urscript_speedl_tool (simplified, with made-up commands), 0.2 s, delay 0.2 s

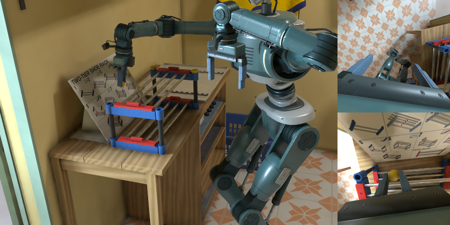R -222 553 1519, -16 99 4, 24 0 97, 28. L 157 432 1157, 1 100 0, -68 0 73, 110. Base. Camera 784, -2 42 91, 100 5 0

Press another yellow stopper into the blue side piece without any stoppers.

right: speedl(in_tool([0.012, -0.136, -0.007, 0.07, -0.01, -0.21]), a=5)
right: rq_move(209)
left: speedl(in_tool([0.000, 0.000, 0.000, 0.00, 0.00, 0.00]), a=5)
left: rq_move(0)
set_base([0.000, 0.000, 0.00])
